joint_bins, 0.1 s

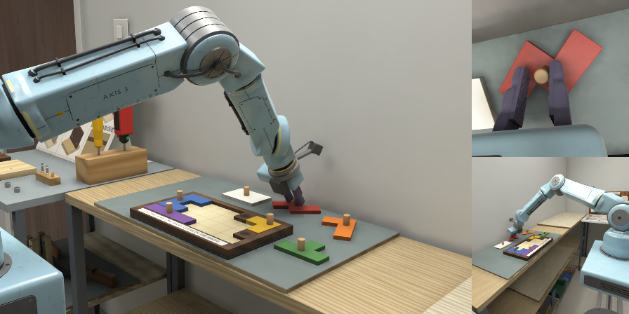R joints 21 66 34 77 111 -26 58, 781 -32 35, 54 1 -84, 2 -100 0, 23. Torso joints 538. Base. Camera -116 -781 413, 66 71 -23, 73 -68 1

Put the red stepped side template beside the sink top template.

128 128 128 128 128 128 128 81 128 128 128 128
